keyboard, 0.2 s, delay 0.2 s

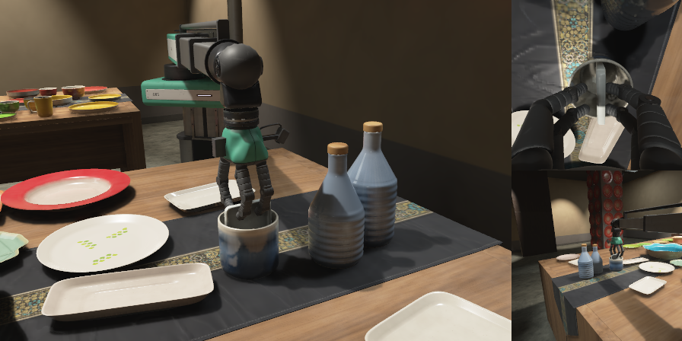R -29 307 748, 0 100 0, 49 0 -87, 24, tips 18 -21 145, 18 19 144, -18 19 144, -18 -19 144. Camera 1173, -1 30 95, 100 3 0

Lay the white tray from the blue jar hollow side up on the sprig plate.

> x4 thumb 0 2 0 index 0 -1 0 middle 0 -1 0 ring 0 1 0
